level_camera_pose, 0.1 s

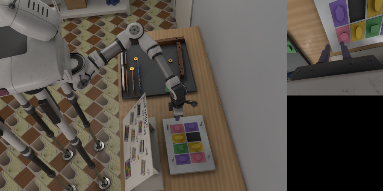R 96 1231 708, 1 100 0, 5 0 -100, 33. Base. Camera 1336, -6 82 57, 100 7 0
R524808427501600500505500400033 B500500500

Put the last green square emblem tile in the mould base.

R524808439501600500500500400030
